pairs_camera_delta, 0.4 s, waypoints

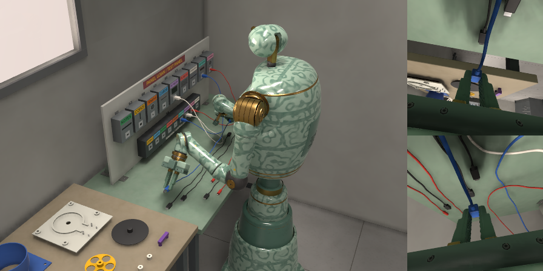R 147 -88 2449, 30 36 88, -89 -22 39, 15. L -152 220 1936, -33 94 -8, 86 27 -44, 15. Base. Camera 1290, 0 -86 -51

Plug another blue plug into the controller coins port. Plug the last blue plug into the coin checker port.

R: position x=+1 y=+0 z=+2 rotation rx=-0.4 ry=-0.3 rz=+0.3 grip=-15 | L: position x=+1 y=-1 z=+1 rotation rx=-0.1 ry=-0.1 rz=+0.0 grip=-15 | base forward=+0 left=+9 turn_left=+0.0
